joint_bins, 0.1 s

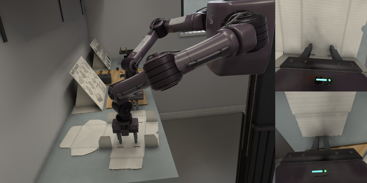R joints 84 34 -120 81 -62 -6 46, 496 -255 873, 1 -15 -99, 100 5 1, 14. L joints 77 26 -109 77 -53 2 51, 504 77 877, 0 -24 -97, -100 0 0, 60. Torso joints 853. Base. Camera 356 945 1476, 9 -92 -38, -99 -6 -8

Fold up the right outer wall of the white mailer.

128 132 127 136 132 119 130 33 128 128 128 128 128 128 128 140 128 128 128 128
